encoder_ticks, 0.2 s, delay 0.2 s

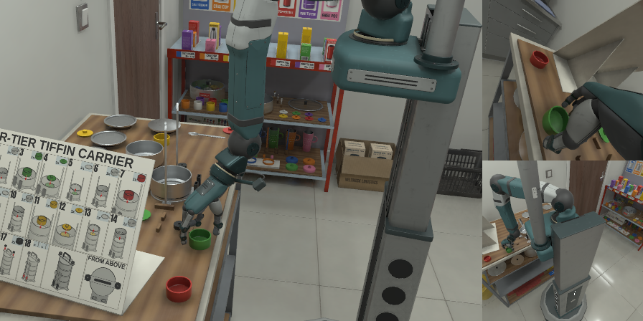R joints -45 77 105 -39 0, 385 349 938, 0 0 -100, 70 71 0, 45, tips 15 5 124, 15 88 125, 6 44 74. Torso joints 980. Base. Camera 98 1281 1620, 19 -87 -45, -97 -24 6
1534,2927,3243,1600,2046,45,15,5,124,15,88,125,6,44,74,980,0,0,2048

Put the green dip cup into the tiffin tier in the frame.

1534,2927,3243,1599,2046,34,15,13,124,15,78,125,6,44,74,980,0,0,2048
